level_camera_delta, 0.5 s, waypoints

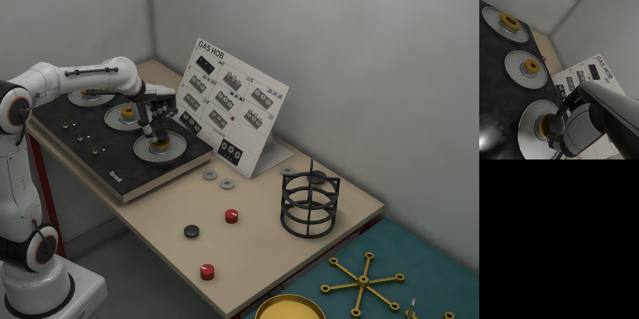R -240 1067 1526, 21 97 -9, 30 2 95, 27, tips 22 34 176, 22 100 178, 9 63 90, -14 60 80, -31 59 72. Base. Camera 1187, 0 61 79, 100 0 0

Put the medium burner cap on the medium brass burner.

R500510499500500500486t500501500i500498500m500500500r500500500l501500500 B500500500
